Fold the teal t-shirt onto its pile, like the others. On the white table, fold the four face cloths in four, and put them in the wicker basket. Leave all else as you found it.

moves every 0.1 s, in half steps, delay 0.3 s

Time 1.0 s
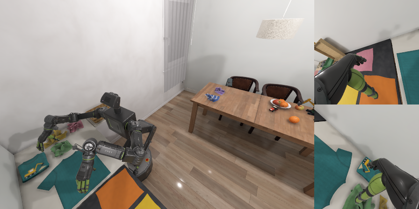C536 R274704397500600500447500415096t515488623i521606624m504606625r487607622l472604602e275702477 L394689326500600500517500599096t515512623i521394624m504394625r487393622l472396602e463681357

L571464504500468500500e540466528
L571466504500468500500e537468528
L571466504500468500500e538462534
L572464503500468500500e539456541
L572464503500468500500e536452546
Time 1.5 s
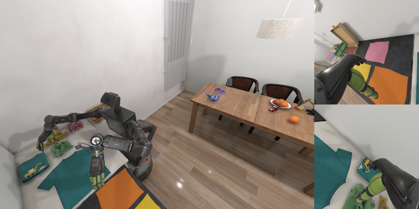C536 R274704397500600500447500415096t515488623i521606624m504606625r487607622l472604602e275702477 L413681327500600500487500599096t515512623i521394624m504394625r487393622l472396602e475671364

L571466504500470500500e531454546
L561470506500472500500e524462542
L546476504500478500500e514470531
L529484503501488498500e507480520
hold
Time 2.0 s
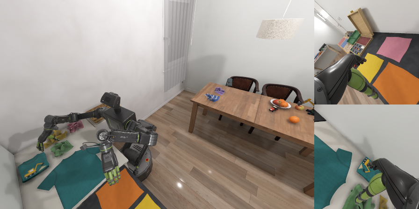C536 R274704397500600500447500415096t515488623i521606624m504606625r487607622l472604602e275702477 L432672327499600500459500591096t515512623i521394624m504394625r487393622l472396602e485660375

hold
hold
hold
hold
L501496503
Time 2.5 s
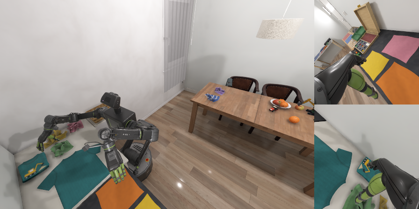C536 R274704397500600500447500415096t515488623i521606624m504606625r487607622l472604602e275702477 L437669328500600500452500588096t515512623i521394624m504394625r487393622l472396602e487655379

hold
L501496503
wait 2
R502500497m500499500r500499500 L492504502498506499500m500501500r500501500
R502504489500498500500t500501500m500499500r500498500l500499501 L481512501498514499500t500499500m500501500r500502500l500501501
R501510482t500508502i500496501m500498500 L469522498497522498500t500492502i500504501m500502500
R503512479500498500500t500503501i500497501m500497500r500498500l500498501 L461528496494530499500t500497501i500503501m500503500r500503500l500502501
R502514476500496500500 L456530496495532497500r500502500
R502514476t500501500i500499500m501500500r500497500l500498501 L456530496497532498500t499500500i500501500m500501500r500503500l500502501
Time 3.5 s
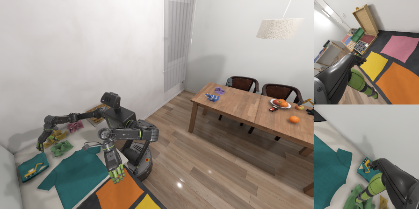C536 R274705396500600500447500415096t515488623i521606624m504606625r487606622l472604602e276702476 L436671328501600500456501590096t515512623i521394624m504394625r488394622l472396602e487656379

R502514476500498500500t500501500i500498500m500498500 L456530496497534498500t500499500i500502500m500502500
R502512476499498502500t500502500i500498500m500499500r500497500 L458530497494534499500t500498500i500502500m500501500r500503500
R503512474499496502500t500508502i500495501m500496500l500499501 L458530497494532499500t500491502i500505501m500503500l500501501e500508496
R505514475t500502500i500497500m500496500r500497500l500501500 L458528497495532497500t500498500i500503500m500504500r500503500l500499500
R502514476498498499500t500510501i500495501m500497500l500498501 L456528496495532497500t500489502i500506501l500502501
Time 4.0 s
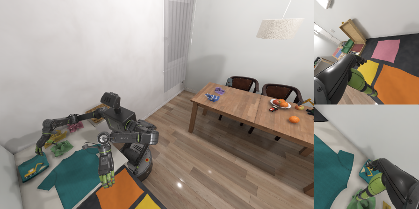C536 R274709389500600501449500414094t515493624i521601625m504603625r488602622l472601604e277703472 L424679325502600495484505599094t515507624i521399625m504397625r488398622l472399604e487660376

R502514476498496499500t500499499i500499500m500497500r500497500 L456530496495532497500t500501499i500501499m500503500r500503500
R502514476t500509501i500495501m500496500l500497501 L459530495497532498500t500491501i500505501m500503500l500503501
R504512477500498500500t500497499i500499499r500497500l500499501 L459530495496534500500t500503498i500500499m500503500r500502500l500501501
R504512477500496500500t500510500i500496500m500497500 L458530497494534499500t500492500i500505500m500504500
R502514476t500497499i500500499m500498500r500497500l499500500 L458530497495532497500t500503499i500500499r500503500l499500500
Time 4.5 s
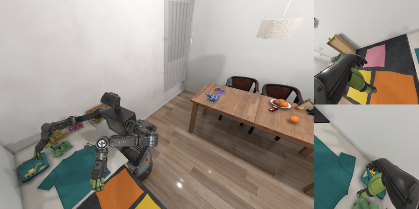C536 R275713382500600500452500412081t515501625i521596626m504599625r488598622l472598606e278705468 L412688323503599490514510599080t515499626i521405626m504402625r488402622l472402606e486662374

R503514474500498500500t500508500i500496500m500496500l500499500 L458528497495532497500t500492500i500504500m500504500l500501500
R502514476500498500500t500496499i500500499m500498500r500497500l500499501 L457530494497532498500t500503499i500499500m500501500r500503500l500502501
R502512476499496502500t500505500i500498500m500498500l500499501 L459530495496532500500m500501500e490508490
R502514476t500497499i500501500r500497500l500498501 L459530495494532499500t500502500i500501500r500503500l500502501e487506490
R502512476500498500500i500499500m500498500 L458530497495532497500t500501500i500501500m500502500
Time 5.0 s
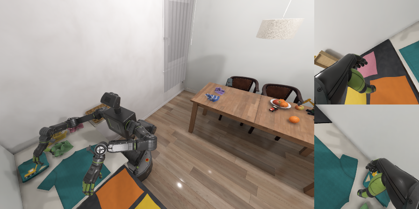C536 R276717375500600500454500411074t515504625i521592626m504594625r488594622l472595607e280706463 L401696321502599485544513589073t515496625i521408625m504407625r488405621l472405607e484666370

R503512474498496499500t500498500m499500500r500497500l500497501 L456530496495532497500i500499500m500501500r500503500l500503501
R502512476t500505500i500497500m500498500 L457528494494534499500t500491500i500503500m500502500
R502514476500498500500t500502500i500497500m500497500r500497500l500499500 L459528495494534499500t500497500m500503500r500503500l500502501
R502514476500498500500t500511500i500495500 L459528495497532498500t500487500i500507500m500504500
R505512475500496500500t500501500i500497500m500496500r500497500l500501500 L459530495497532498500t500501500i500503500m500504500r500503500l500503501
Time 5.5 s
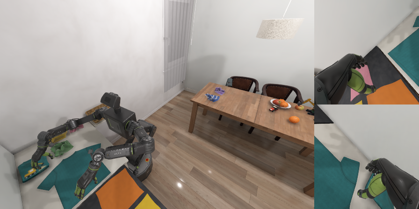C536 R276721367500600500457500410072t515504624i521590625m504591625r488591622l473591609e282707458 L389705319500598481569514571073t515497625i521409625m504409625r488409621l472407608e480668367

R504514477500496500500t500508500i500496500m500498500 L459530495495532497500t500492500i500504500
R502512476t500498500i500499500m499500500r500497500l499500499 L459530495494532499500t500503500i501500500m499500500r500503500l500503500
R502512476499498502500t500498500m500498500l499501499 L459530495494532499500i500501500m500502500l500501500e468510484
R502512476499496502500t500498500i500499500m500499500r500497500l500498500 L459530495495532497500t500502500m500501500r500503500l500502500
R502514476t500505500i500497500 L457528494495532497500t500495499i500503500m500502500
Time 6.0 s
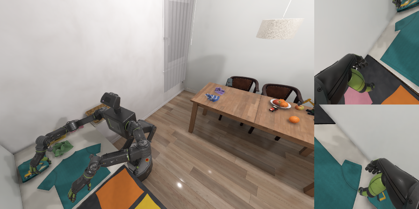C536 R277725360500600501459501409060t515511625i521585625m504587625r488587622l473588610e285707452 L378713317496597478587514546060t515489625i521415625m504413625r488413621l472411609e474672363

R502516476498498499500t500502500m500496500r500497500l500496500 L457530494495532497500t500498500i500503500m500504500r500503500l500503500
R502512476498496499500t500511499i500494500 L459530495495532497500t501489499i500507500
R502512476500496500500t500500499i500498500m500496500r500497500l500497500 L459530495495532497500t500501500i500502500m500504500r500503500l500503500
R504512477t500506500i500496500 L460530493494532499500t500493499i500504500m500502500
R504514477500498500500t500497500i500499500m500496500r500497500l500498500 L458530492495532497500t499502500i500501500m501500500r500503500l500502500
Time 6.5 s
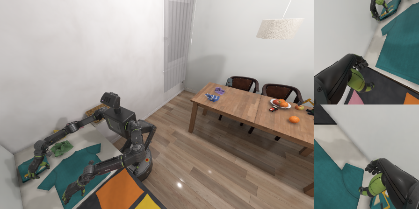C536 R278729353500600500462500408055t515513625i521582625m504585625r488583622l473585609e288707447 L366722315491597475598513518055t515486624i521417625m504416625r488416621l472415609e464676358

R502512476500496500500m500497500 L458530492495532497500t500502500i500501500m500502500
R502512476t500499500i500499500m500496500r500498500l500497500 L457528494493534496500t500502501m500501500r500503500l500503500
R502514480t500505500i500497500m500500499l500498500 L460530493493534496500t500495500i500503500l500502500
R504518486499498502500t500502500m500497500r500497500l500497500 L460530493495532497500t500498500m500504500r500503500l500503500
R501524494t501510499i500494500m500497500 L458530492495532497500t501489498i500507499
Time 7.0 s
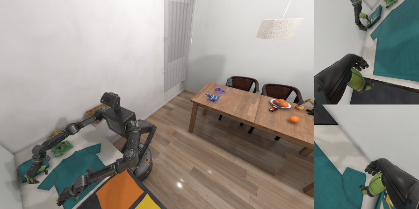C536 R278734346500600501465501406048t515516624i521578625m504579625r488579622l472582609e293707441 L354731313486596475599511487047t515483624i521422626m504419625r488420621l472418609e451686354

R501526498t500499500i500499500l500498500 L459528495495532497500t500501500i500501500m500504500l500502500
R499522502498500499500t500506500i500497500m500499500 L465522496495526497500
R501516503t499496501i500502500 L476516498497518498500
L490506501498510499500
R502498504 L499500502
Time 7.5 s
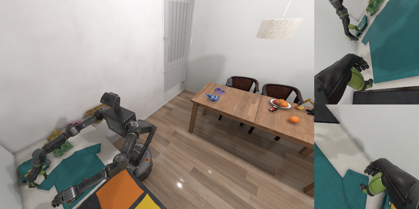C536 R279739342499600500466500406037t516522624i521573625m504575625r488576622l472578609e295708439 L343739311482595476590507457036t516477624i521427625m504424625r488424622l472422609e432695354

Rt500498500
hold
hold
hold
hold
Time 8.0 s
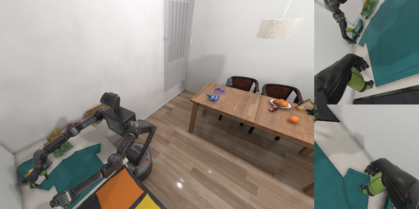C536 R279742342500600500466500406042t515519625i521575625m504575625r488576622l472578609e295710440 L339742310480595477586506449041t515482624i521425626m504425625r488424622l472422609e424697356

R502494504 L503496502
hold
R501496503
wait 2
R502502501 L501502503
R502508501e507512495 L501508503
R501516503 L499516502
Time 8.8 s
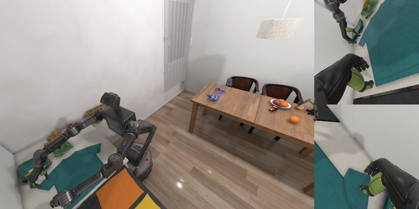C536 R279741342500600500466500406042t515518625i521575625m504575625r488576622l472578609e295710440 L340742310480595477586506449041t515482624i521425626m504425625r488424622l472422609e424697356

R501520503 L499520502
R501520503 L499520502
R501520503 L500520500
R501516503 L500516500
R501512503 L499510502e493500505
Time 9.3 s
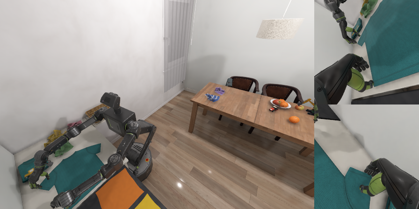C536 R279745342500600500466500406042t515518625i521575625m504575625r488576622l472578609e295712440 L339745310480595477586506449041t515482624i521425626m504425625r488424622l472422609e423698356

hold
L501498503
R502496501
hold
hold
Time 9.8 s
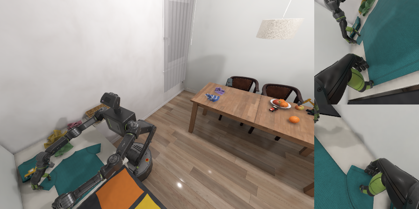C536 R279749343500600500466500406042t515518625i521575625m504575625r488576622l472578609e295714440 L339749309480595477586506449041t515482624i521425626m504425625r488424622l472422609e422700357

R502500501 L502502501
R502504501 L502504501
R501504503 L502504504
L502500504
hold
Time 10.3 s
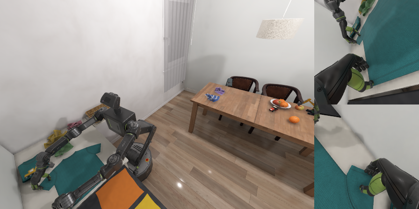C536 R279749342500600500466500406042t515518625i521575625m504575625r488576622l472578609e296714440 L339750309480595477586506450041t515482624i521425626m504425625r488424622l472422609e422700357

Lt501500500
hold
R502500501 L501502503
R502504501 L501504503
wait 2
R502500504t500501500r500496500l500496500 L499504502i500501500r500504500l500504500
